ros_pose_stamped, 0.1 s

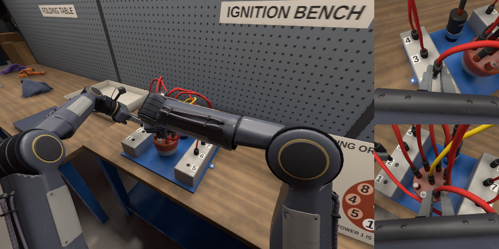R 529 89 1045, 59 1 -81, 3 -100 1, 14. L 656 234 1008, 37 -60 -71, -85 -52 0, 13. Base. Camera 60 2 1433, 80 1 -60, 1 -100 0
right_pose: {position: {x: 0.5286, y: 0.0893, z: 1.0448}, orientation: {x: 0.951, y: 0.015, z: 0.309, w: 0.002}}
right_gripper: {position: 0.0137}
left_pose: {position: {x: 0.6562, y: 0.2343, z: 1.0077}, orientation: {x: 0.806, y: -0.454, z: 0.331, w: 0.184}}
left_gripper: {position: 0.0134}
base: {forward: 0.0000, left: 0.0000, turn_left: 0.000}

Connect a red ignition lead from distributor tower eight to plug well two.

right_pose: {position: {x: 0.5298, y: 0.0906, z: 1.0399}, orientation: {x: 0.951, y: 0.019, z: 0.308, w: 0.015}}
right_gripper: {position: 0.0000}
left_pose: {position: {x: 0.6562, y: 0.2344, z: 1.0077}, orientation: {x: 0.806, y: -0.454, z: 0.331, w: 0.184}}
left_gripper: {position: 0.0073}
base: {forward: -0.0001, left: -0.0001, turn_left: 0.000}
